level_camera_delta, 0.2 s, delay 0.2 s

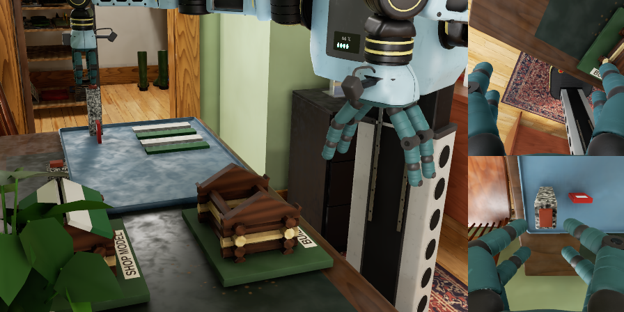R -406 356 1553, -2 100 0, 34 0 -94, 38, tips 19 -27 130, 19 27 131, -19 27 131, -19 -27 130. L 196 272 721, 0 100 0, -72 0 69, 112, tips 19 66 131, 19 -66 131, -19 -66 131, -19 66 131. Base. Camera 527, 0 35 94, 100 -1 0

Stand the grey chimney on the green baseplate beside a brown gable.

R500517500499500500501i500500500m500500500r500500500 L500500500 B500500500
